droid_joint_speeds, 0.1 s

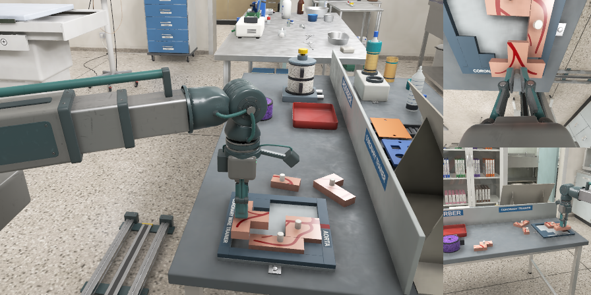R joints -22 93 65 77 0 -93 18, 608 227 76, 0 0 -100, 7 -100 0, 12. Torso joints 585. Base. Camera 666 -429 537, -13 89 -44, 99 15 -1

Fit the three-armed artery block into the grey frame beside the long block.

[0.00, 0.00, 0.000, 0.000, 0.00, 0.00, 0.00, 1.00, 0.000, 0.000, 0.000, 0.00]
